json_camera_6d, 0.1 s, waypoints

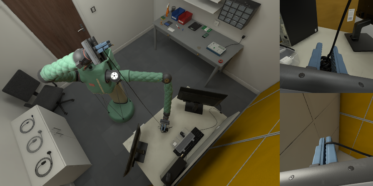R -132 -197 539, 76 -9 -64, 43 81 40, 2. L 283 447 1615, -27 91 -32, -90 -12 43, 20. Camera 1815, -10 -45 -89
{"right": {"position": [-0.132, -0.197, 0.539], "rotation": [-0.481, 0.586, -0.652, 0.434, 0.805, 0.404], "gripper": 0.002}, "left": {"position": [0.283, 0.447, 1.615], "rotation": [-0.350, -0.407, -0.844, -0.896, -0.118, 0.428], "gripper": 0.020}}

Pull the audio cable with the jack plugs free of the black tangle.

{"right": {"position": [-0.131, -0.197, 0.542], "rotation": [-0.483, 0.588, -0.649, 0.440, 0.804, 0.401], "gripper": 0.000}, "left": {"position": [0.293, 0.442, 1.613], "rotation": [-0.326, -0.411, -0.851, -0.940, 0.235, 0.247], "gripper": 0.020}}
